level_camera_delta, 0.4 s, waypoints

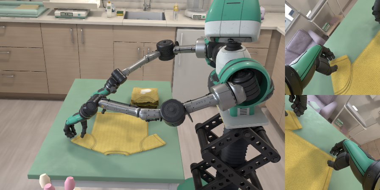R -204 821 1401, 0 100 0, -100 0 3, 25, tips 15 28 124, 21 67 125, 4 68 125, -12 69 122, -28 71 109. L -273 823 1193, 1 100 -2, 93 -1 -37, 25, tips 15 -28 124, 21 -67 125, 4 -68 125, -12 -69 122, -28 -71 109. Base. Camera 850, 1 46 89, 100 -3 0

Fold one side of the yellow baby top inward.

R500504501500499500504t499498500i500501500m500500500r500500500l500500500 L500505501500500501504t500504501i500499500m500500500r500500500l500500500 B500500500
